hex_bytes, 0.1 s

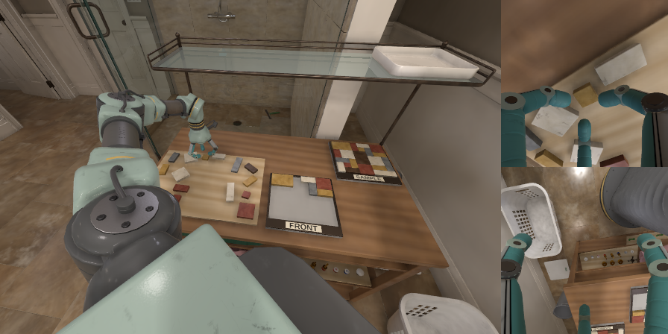R 431 387 -42, 0 100 0, -68 0 73, 142, tips 0 -82 147, 71 41 147, -71 41 147. L -215 582 648, 0 100 0, 98 0 -18, 39, tips 0 28 133, 24 -13 132, -24 -14 133. Base. Head 47 46. Camera 622, 0 72 70, 100 0 0

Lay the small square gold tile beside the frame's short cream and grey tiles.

800800800800800800000800800800800800800800800800801801835800800800B9B800800800800800800800800800800800800800800
